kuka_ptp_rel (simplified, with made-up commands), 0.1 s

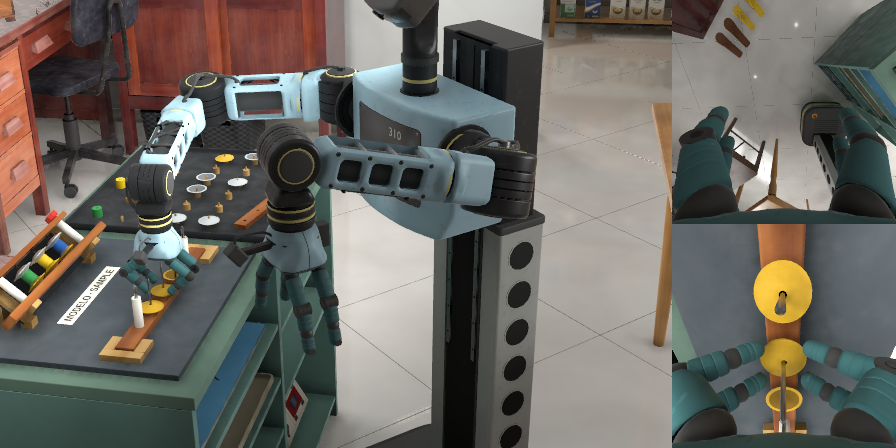R joints 89 42 -99 95 88 -80 95, 497 -177 29, 0 0 -100, 74 -67 0, 32, tips 19 -24 109, 19 24 109, -19 25 109, -19 -24 109. L joints 125 54 -110 68 -74 106 -77, 519 403 276, 0 0 -100, 0 -100 0, 112, tips 19 66 131, 19 -66 131, -19 -66 131, -19 66 131. Torso joints 603. Base. Camera 1031 1414 947, -45 -78 -43, -86 50 -2

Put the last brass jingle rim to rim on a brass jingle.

R: PTP_REL {A1 0.78, A2 0.06, A3 -0.25, A4 0.26, A5 0.56, A6 -0.22, A7 0.10}
R: GRIP(32.6)
L: PTP_REL {A1 -0.08, A2 0.17, A3 -0.04, A4 0.26, A5 -0.03, A6 -0.17, A7 0.08}
SET_torso({t1 1.5})
